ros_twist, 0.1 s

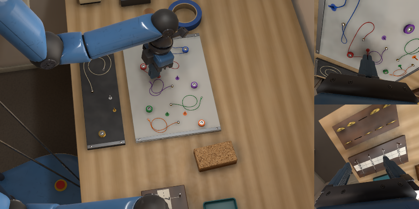R 481 -187 93, 0 0 -100, 0 100 0, 94. L 441 327 33, -14 -9 -99, 54 -84 0, 2. Base. Camera 538 -501 1372, -5 47 -88, 100 7 -2

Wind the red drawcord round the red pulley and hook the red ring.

right_twist: {linear: {x: 0.000, y: 0.000, z: 0.000}, angular: {x: 0.00, y: 0.00, z: 0.00}}
right_gripper: {position: 0.094}
left_twist: {linear: {x: -0.001, y: -0.004, z: -0.006}, angular: {x: 0.00, y: 0.00, z: 0.00}}
left_gripper: {position: 0.000}
cmd_vel: {linear: {x: 0.000, y: 0.000}, angular: {z: 0.00}}
